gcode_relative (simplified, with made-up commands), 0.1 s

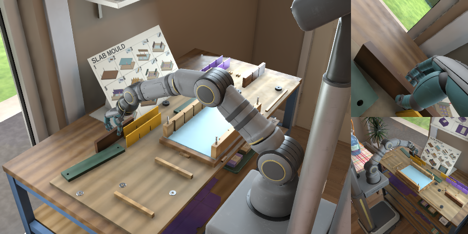R 665 16 52, 0 -1 -100, 100 1 0, 24, tips 13 21 105, 18 58 105, 3 58 105. Base. Camera -176 809 879, 48 -67 -56, -81 -58 -1

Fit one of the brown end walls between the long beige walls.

G91 G1 X0.0 Y0.0 Z0.0 A0.0 B0.0 C0.0 S14.7
